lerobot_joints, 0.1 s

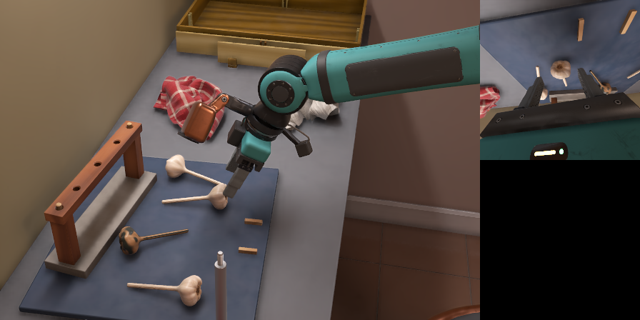R joints -17 -8 117 8 47 -18, 618 194 79, 36 22 -91, -51 86 0, 67. Camera 75 994 822, 44 -68 -59, -83 -55 0
{"j1.pos": -17.1, "j2.pos": -8.1, "j3.pos": 116.6, "j4.pos": 7.8, "j5.pos": 47.1, "j6.pos": -17.6, "grip.pos": 61}

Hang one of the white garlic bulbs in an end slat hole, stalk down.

{"j1.pos": -17.2, "j2.pos": -7.2, "j3.pos": 117.0, "j4.pos": 7.9, "j5.pos": 46.0, "j6.pos": -17.6, "grip.pos": 58}
